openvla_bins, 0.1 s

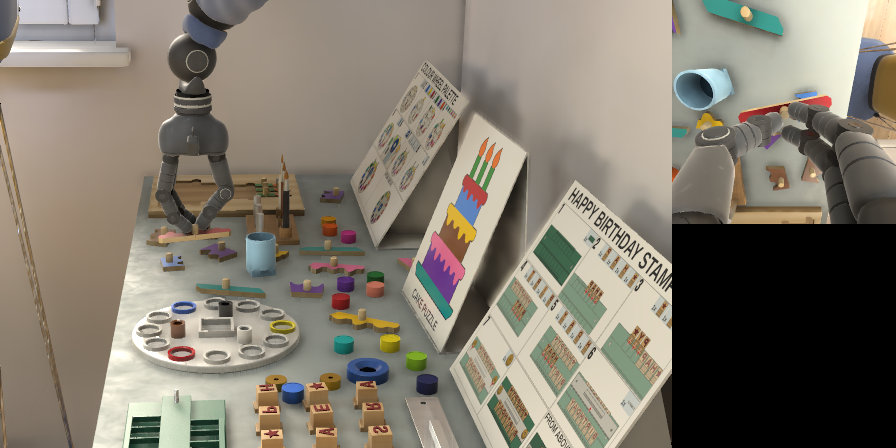R -231 -10 1835, -2 95 31, -100 0 -5, 1, tips 0 -12 176, 15 14 178, -15 8 177. Camera 648, 2 -95 -31

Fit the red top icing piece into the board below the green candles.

131 119 149 130 110 122 0 128 128 128 128 128 128 128 128 128
